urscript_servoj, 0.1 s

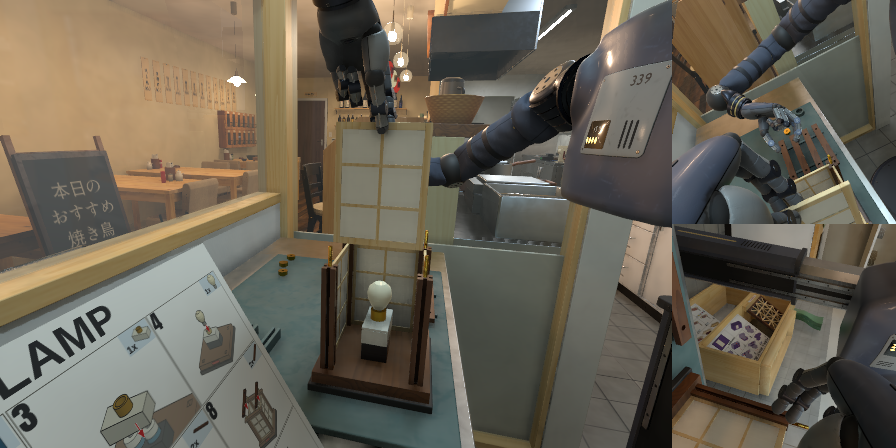R joints 35 51 -41 95 127 -95 -158, 409 -162 198, 12 86 -49, -99 15 3, 36, tips 15 21 124, 24 72 125, 6 73 125, -10 40 66, -21 39 59. L joints 89 34 -67 92 122 -90 -30, 449 72 398, -22 5 -97, 16 99 1, 0, tips 14 -41 125, 24 -54 126, 6 -55 125, -10 -42 56, -22 -42 51. Torso joints 764. Base. Camera 482 520 380, 4 -97 -24, -100 -5 2
servoj([0.6173, 0.8835, -0.7144, 1.6507, 2.2234, -1.6607, -2.7528]) # right
rq_move(158) # right
set_thumb([0.015, 0.021, 0.124]) # right
set_index([0.024, 0.072, 0.125]) # right
set_middle([0.006, 0.073, 0.125]) # right
set_ring([-0.010, 0.040, 0.066]) # right
set_little([-0.021, 0.039, 0.059]) # right
servoj([1.5595, 0.5984, -1.1760, 1.6102, 2.1297, -1.5675, -0.5261]) # left
rq_move(255) # left
set_thumb([0.014, -0.041, 0.125]) # left
set_index([0.024, -0.054, 0.126]) # left
set_middle([0.006, -0.055, 0.125]) # left
set_ring([-0.010, -0.042, 0.056]) # left
set_little([-0.022, -0.042, 0.051]) # left
set_torso([0.764])
set_base([0.000, 0.000, 0.0000])

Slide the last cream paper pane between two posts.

set_little([-0.021, 0.039, 0.060]) # right
servoj([1.5567, 0.5997, -1.1765, 1.6143, 2.1283, -1.5645, -0.5243]) # left
set_thumb([0.017, -0.061, 0.116]) # left
set_index([0.022, -0.043, 0.121]) # left
set_middle([0.005, -0.047, 0.121]) # left
set_ring([-0.011, -0.042, 0.057]) # left
set_base([0.000, 0.000, -0.0003])
